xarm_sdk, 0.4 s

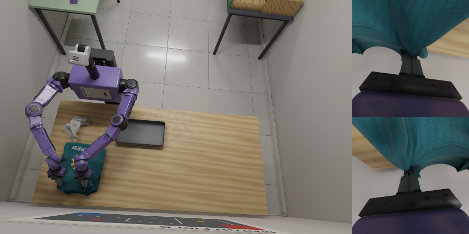R 751 -155 921, 59 1 -81, -2 100 0, 4. L 748 11 921, 58 1 -81, -2 100 0, 5. Base. Camera 831 483 2479, -38 7 -92, -6 99 10
right.set_servo_cartesian([750.8, -154.5, 920.9, 179.9, 36.2, -179.0])
right.set_gripper_position(40)
left.set_servo_cartesian([747.5, 10.9, 921.0, -179.6, 35.8, -178.8])
left.set_gripper_position(49)
base.move(0.0, 0.0, 0.0)

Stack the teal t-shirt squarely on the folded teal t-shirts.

right.set_servo_cartesian([771.3, -154.7, 879.1, 180.2, 36.7, -178.8])
right.set_gripper_position(14)
left.set_servo_cartesian([767.9, 10.4, 878.5, -179.9, 36.5, -179.0])
left.set_gripper_position(0)
base.move(0.1, 0.0, 0.0)
